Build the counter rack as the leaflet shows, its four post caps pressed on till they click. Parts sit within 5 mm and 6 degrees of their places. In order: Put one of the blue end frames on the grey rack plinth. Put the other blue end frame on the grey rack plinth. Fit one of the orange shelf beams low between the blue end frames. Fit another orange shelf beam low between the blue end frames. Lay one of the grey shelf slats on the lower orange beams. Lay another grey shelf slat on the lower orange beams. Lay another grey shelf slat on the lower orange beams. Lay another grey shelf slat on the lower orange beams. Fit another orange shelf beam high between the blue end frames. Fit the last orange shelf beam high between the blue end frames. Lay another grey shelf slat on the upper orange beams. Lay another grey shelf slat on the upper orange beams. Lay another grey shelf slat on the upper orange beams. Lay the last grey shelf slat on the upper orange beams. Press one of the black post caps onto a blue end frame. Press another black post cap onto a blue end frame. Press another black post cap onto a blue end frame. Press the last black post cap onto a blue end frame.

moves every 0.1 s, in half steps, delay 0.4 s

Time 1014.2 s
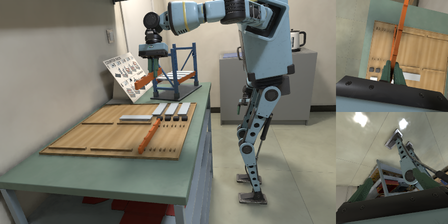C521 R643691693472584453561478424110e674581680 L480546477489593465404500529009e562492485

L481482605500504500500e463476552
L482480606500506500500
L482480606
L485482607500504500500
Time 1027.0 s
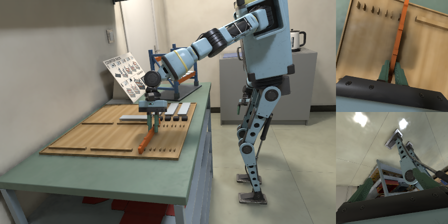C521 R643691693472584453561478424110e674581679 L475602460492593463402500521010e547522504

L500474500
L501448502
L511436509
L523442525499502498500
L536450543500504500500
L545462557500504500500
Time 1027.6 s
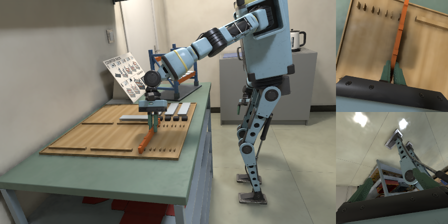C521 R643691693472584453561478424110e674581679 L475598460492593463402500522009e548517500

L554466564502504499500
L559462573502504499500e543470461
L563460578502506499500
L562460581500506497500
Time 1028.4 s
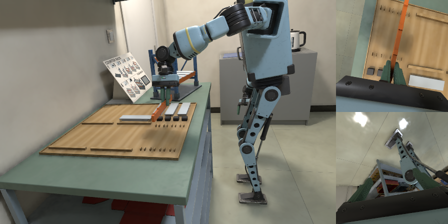C521 R643691693472584453561478424110e674581679 L491580481489593464404499527009e566501481

L560458581500506497500
L556458583500506497500e491482508
L552458587500506497500
L546458589499504498500
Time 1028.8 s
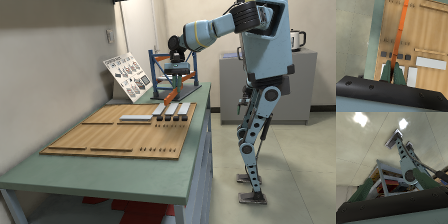C521 R643691693472584453561478424110e674581679 L506570501487593464405499531009e573500477

L539458593499504498500
L533456595502506499500e449466542
L527456598502506499500e444460552
L521456600499506498500e438460563
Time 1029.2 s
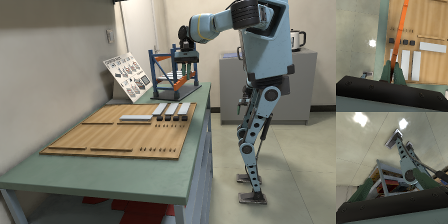C521 R643691693472584453561478424110e674580680 L518560519487593465406500535009e570496479

L514456601499506498500e438456573
L507458601500506500500e442456580
L502456602500506500500e447458586
L502456602502506499500e454464588
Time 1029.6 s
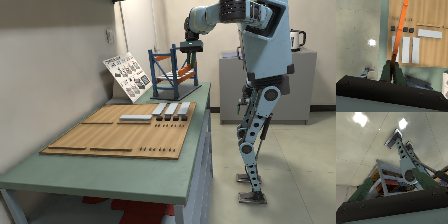C521 R643691693472584453561478424110e674581680 L525551540485593466408500539009e558488490

L499456602500506500500e460464593
L498458601500506500500e471452597
L498456601500506500500e484442597
L500456599500504500500e491450596
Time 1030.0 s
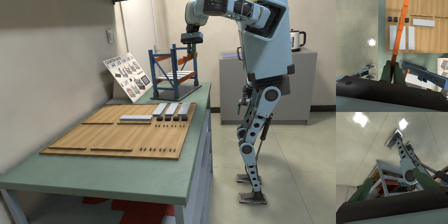C521 R643691693472584453561478424110e674581679 L526543559484593466409500542009e548481503

L500458599500506500500e502446600
L498458601500506500500e507454599
L498472588501504502500
L499494564501504502500
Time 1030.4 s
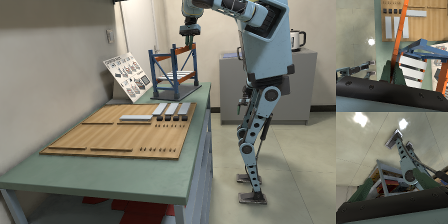C521 R643691693472584453561478424110e674581679 L525532584483593467412500547009e542469530

L498508535
L499508514
hold
hold
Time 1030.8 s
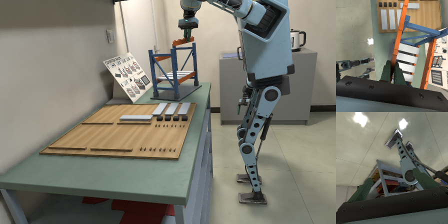C521 R643691693472584453561478424110e674581680 L525525604482593468413500550009e542463548

hold
hold
hold
L500498497
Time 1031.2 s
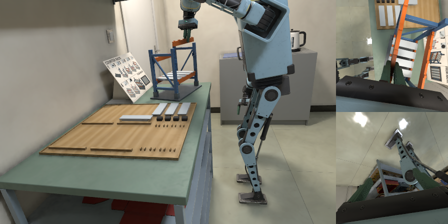C521 R643691693472584453561478424110e674581680 L525526607481593468414500550009e542464550

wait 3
L500504503498500501500
L500512503
L500526503
L500536500
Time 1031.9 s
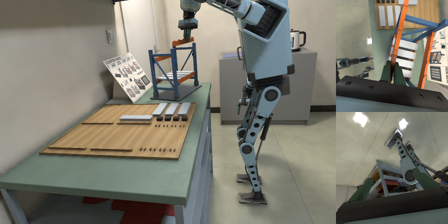C521 R643691693472584453561478424110e674581680 L525526607481593468414500550009e542463549

L500540500
L500538500
L500538500
L500536500
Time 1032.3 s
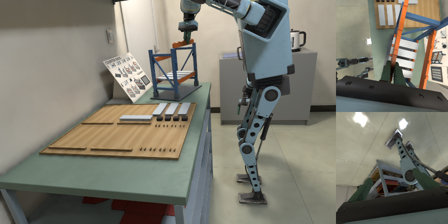C521 R643691693472584453561478424110e674581680 L525531607481593467414500550009e541466550

L501522502
hold
hold
hold
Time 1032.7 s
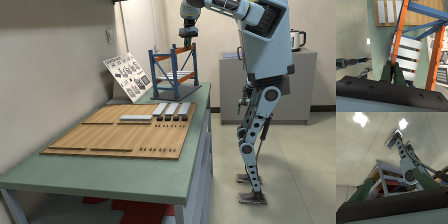C521 R643691693472584453561478424110e674581680 L525540607481593467414500550009e539470551

L499506498
L499514498501502502500
L499522498
L500524500500500500500
L500526500
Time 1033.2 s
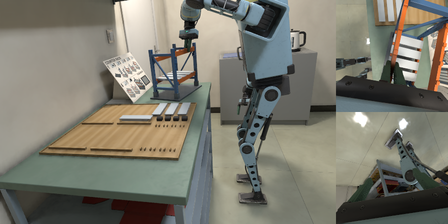C521 R643691693472584453561478424110e674581680 L525541607481593468414500550009e538470552

L500524500
L500514500
hold
hold
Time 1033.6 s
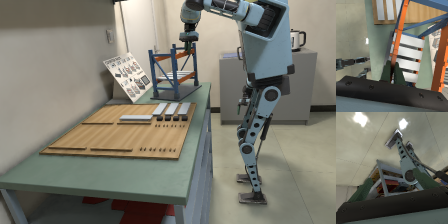C521 R643691693472584453561478424110e674581680 L525546607481593468414499551009e537473552

L500502500500500500515
hold
hold
hold
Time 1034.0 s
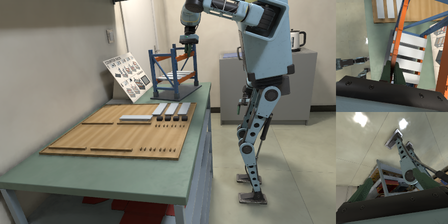C521 R643691693472584453561478424110e674581680 L525548607480593468414499551009e537474552

hold
hold
L500474500
L502452496500500500530
L505450478500504500500
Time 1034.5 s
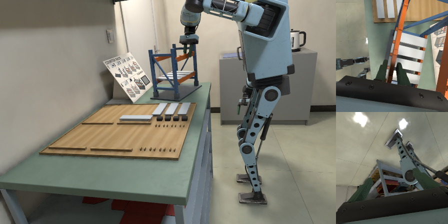C521 R643691693472584453561478424110e674581680 L525549607481593468414499551024e537474552

L508464454500510497500
L512480427502518496500e513482416
L516494406503524495500
L513502398503526495500
